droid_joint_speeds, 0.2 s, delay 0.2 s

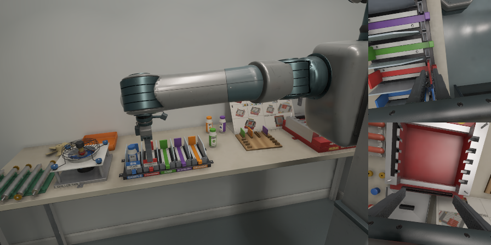R joints 96 49 -103 103 -88 81 -127, 604 -299 169, 0 0 -100, 0 100 0, 128. L joints 76 99 -95 102 -92 70 -87, 361 682 87, 0 0 -100, -100 0 0, 20. Torso joints 790. Base. Camera -518 654 601, 91 -14 -38, -18 -98 -6

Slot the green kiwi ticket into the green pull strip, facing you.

[0.00, -0.01, 0.00, -0.01, 0.00, 0.00, 0.00, 0.00, 0.00, -0.23, 0.20, 0.43, -0.07, 0.21, 1.28, 0.85, 0.000, 0.000, 0.000, 0.00]
